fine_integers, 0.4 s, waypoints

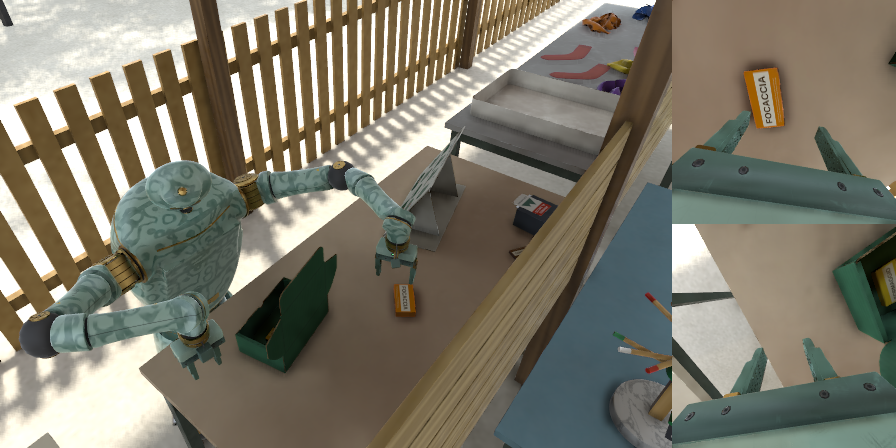R 500 -233 146, 0 0 -100, 15 99 0, 52. L 657 341 106, 0 0 -100, -95 -32 0, 91. Base. Camera 1210 -529 1178, -51 57 -65, 76 65 -3
50041,-23309,14605,-2405,-31292,-31,5207,65728,34057,10605,25562,-18260,-44,9086,0,0,0

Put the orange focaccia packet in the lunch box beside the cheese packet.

50052,-23350,14662,-2427,-31286,15,5207,68761,34718,8934,27308,-15611,103,9086,7,10,-2
